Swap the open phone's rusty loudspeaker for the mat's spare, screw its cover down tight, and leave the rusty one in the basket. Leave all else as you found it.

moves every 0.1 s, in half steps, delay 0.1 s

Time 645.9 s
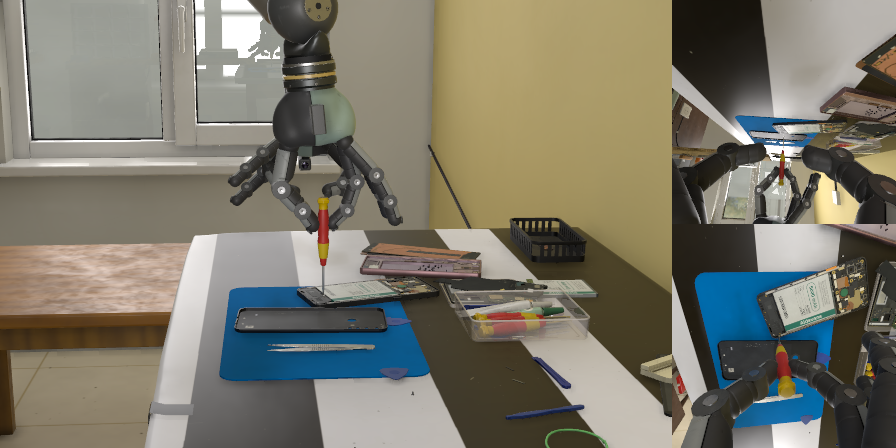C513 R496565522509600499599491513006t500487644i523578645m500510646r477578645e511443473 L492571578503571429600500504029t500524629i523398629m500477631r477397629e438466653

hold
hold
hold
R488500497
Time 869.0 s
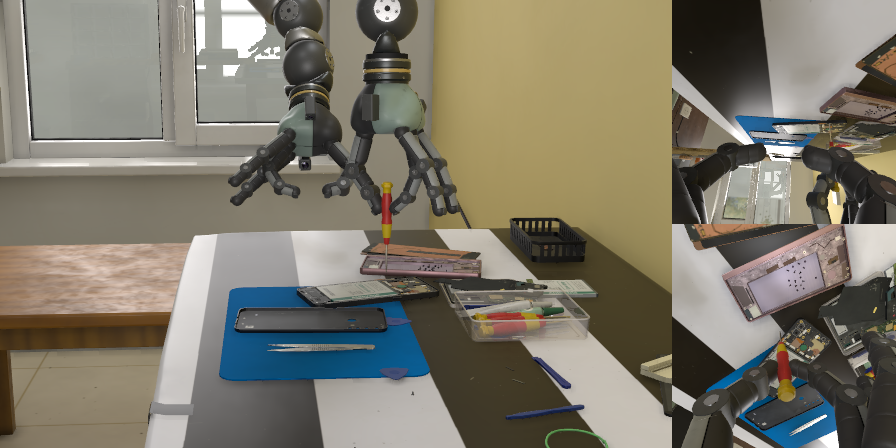C513 R516567551500599487588494453006t500487644i523578645m500511645r477578645e502469494 L492571579503571429600500504029t500524629i523398629m500477631r477397629e438466653

R496498498
hold
hold
R499502497
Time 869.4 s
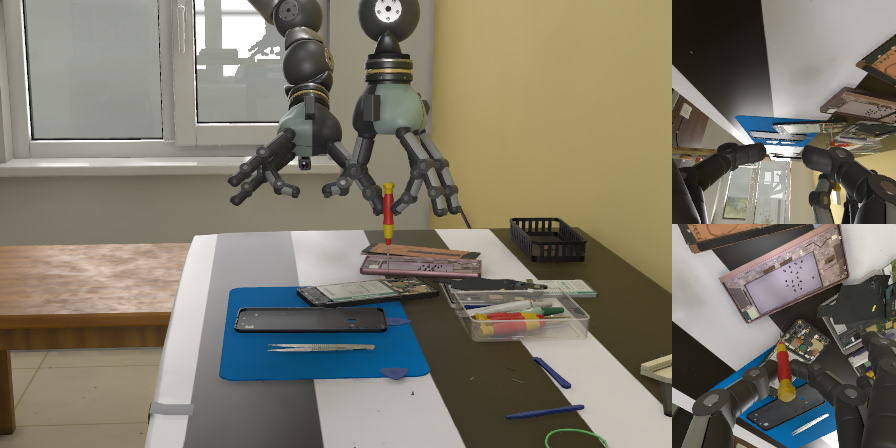C513 R516567551500599487588494453006t500487644i523578645m500511645r477578645e502469494 L492571579503571429600500504029t500524629i523398629m500477631r477397629e438466653

R499506497
R499506497
R499506497
R499504497e496512505
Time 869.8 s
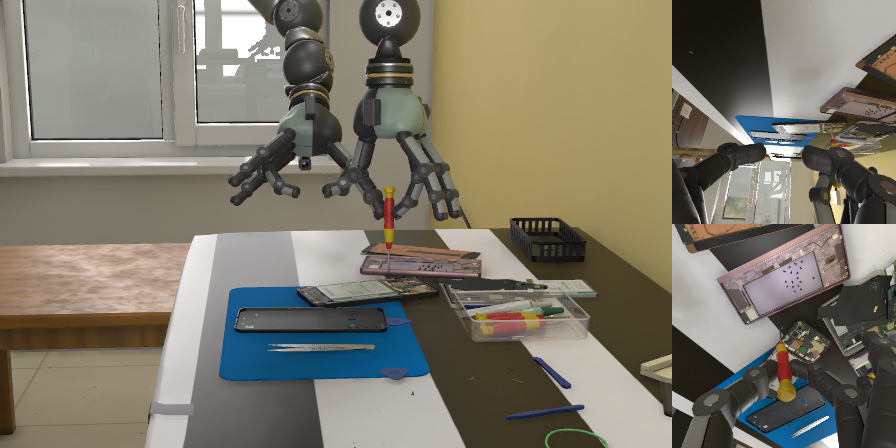C513 R516568551500599487588494453006t500487644i523578645m500511645r477578645e502470494 L492571579503571429600500504029t500524629i523398629m500477631r477397629e438466653

R499502497e496514500
hold
hold
hold
